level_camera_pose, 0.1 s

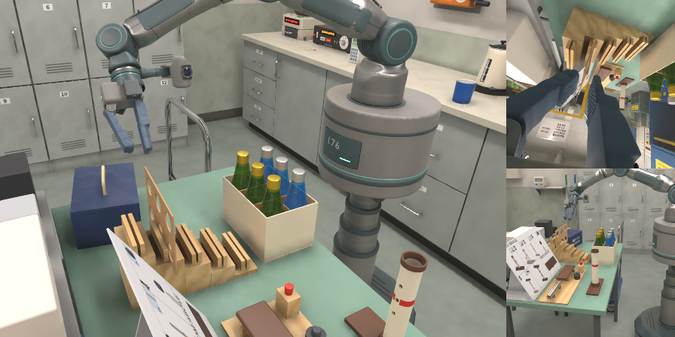R -220 368 791, 32 71 -63, 89 0 45, 20. Base. Camera 628, 1 46 89, 100 -3 0
R445592448532571437589500545020 B500500500

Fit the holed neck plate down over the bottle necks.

R447597443532571437589500545020
